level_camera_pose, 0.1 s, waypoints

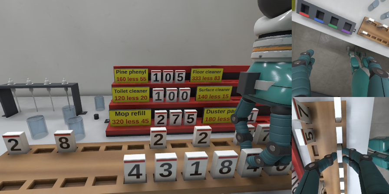R 181 155 180, 1 100 -4, 6 -4 -100, 9, tips 0 -15 146, 12 11 148, -12 11 147. L -390 -79 29, 0 100 0, 93 0 36, 126, tips 0 75 145, 12 -74 147, -12 -74 147. Base. Head -21 18. Camera 216, 0 31 95, 100 0 0
R545539295501600496506496400009t500500500i500500500m500500500 L403480257500600500593500536126t500500500i500500500m500500500 B500500500 E500500

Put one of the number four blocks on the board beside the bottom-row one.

R545531297500600496506496400000t500513494i500491496m500492496 E502498
